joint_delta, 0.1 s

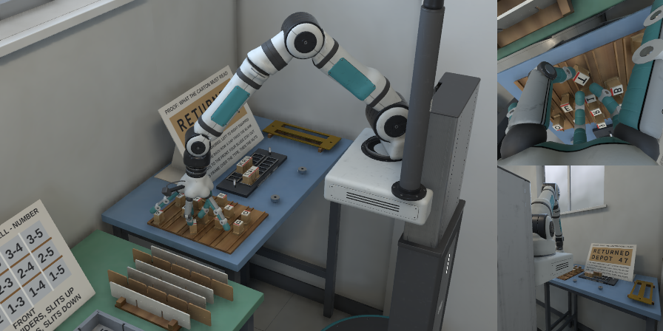R joints -33 40 102 1 33 110, 529 312 65, 8 6 -100, 22 -97 -4, 34, tips 0 -26 147, 113 -37 129, 15 20 146, -15 20 146, -113 -37 129. Torso joints 754. Base. Camera -392 1678 1220, 41 -76 -51, -88 -47 -1

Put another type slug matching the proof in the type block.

R500508499497488512501t500499500i500500500m499499500r500500500l501500501 B500500500
